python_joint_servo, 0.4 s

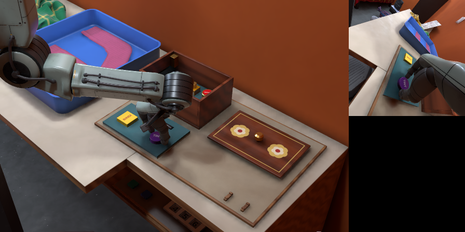R joints 34 -9 93 35 -101 -131, 347 -46 41, 18 2 -98, -10 99 0, 25, tips 19 25 149, 20 86 150, 8 54 76, -14 51 67. Torso joints 834. Camera -92 -892 891, 39 67 -64, 86 -51 0
arm.servo_j([0.587, -0.159, 1.631, 0.605, -1.764, -2.293])
arm.gripper.move(0.025)
arm.move_thumb(0.019, 0.025, 0.149)
arm.move_index(0.020, 0.086, 0.150)
arm.move_middle(0.008, 0.054, 0.076)
arm.move_ring(-0.014, 0.051, 0.067)
torso.move(0.834)

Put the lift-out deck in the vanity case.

arm.servo_j([0.587, -0.160, 1.638, 0.606, -1.769, -2.290])
arm.gripper.move(0.030)
arm.move_thumb(0.019, 0.022, 0.149)
arm.move_index(0.020, 0.090, 0.150)
arm.move_middle(0.008, 0.053, 0.083)
arm.move_ring(-0.014, 0.050, 0.074)
